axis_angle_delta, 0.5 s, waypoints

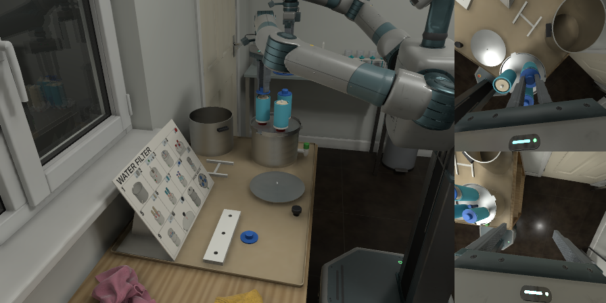R 525 -471 404, 0 0 -100, 0 -100 0, 128. L 589 -177 315, 0 0 -100, 75 -67 0, 25. Base. Camera 362 1202 790, 24 -84 -48, -97 -25 -3

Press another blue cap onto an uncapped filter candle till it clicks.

right position: 0.0 0.0 0.0; rotation: -0.92 0.40 0.01 0.1
left position: -0.2 0.0 -1.1; rotation: -0.52 0.83 0.18 0.1; gripper: 1.4
base: 0.0 0.0 0.0
